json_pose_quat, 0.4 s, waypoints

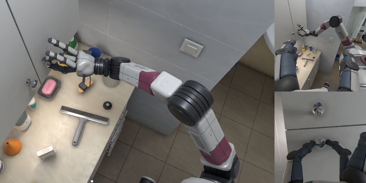R 728 -289 539, 93 38 0, 0 1 100, 30, tips 0 -24 145, 23 102 129, 0 23 147, -23 102 130. L 277 138 650, 32 -95 -7, -95 -32 0, 126, tips 0 76 145, 23 -74 147, 0 -74 147, -23 -74 147. Camera 377 73 1423, 5 -41 -91, -91 -40 13
{"right": {"position": [0.728, -0.289, 0.539], "rotation": [0.396, 0.393, 0.589, 0.584], "gripper": 0.030, "thumb": [0.000, -0.024, 0.145], "index": [0.023, 0.102, 0.129], "middle": [0.000, 0.023, 0.147], "ring": [-0.023, 0.102, 0.130]}, "left": {"position": [0.277, 0.138, 0.650], "rotation": [0.400, 0.594, -0.426, 0.553], "gripper": 0.126, "thumb": [0.000, 0.076, 0.145], "index": [0.023, -0.074, 0.147], "middle": [0.000, -0.074, 0.147], "ring": [-0.023, -0.074, 0.147]}}

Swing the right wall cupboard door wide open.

{"right": {"position": [0.708, -0.292, 0.540], "rotation": [0.383, 0.385, 0.595, 0.593], "gripper": 0.012, "thumb": [0.000, 0.001, 0.134], "index": [0.023, 0.092, 0.138], "middle": [0.000, -0.015, 0.127], "ring": [-0.023, 0.091, 0.138]}}
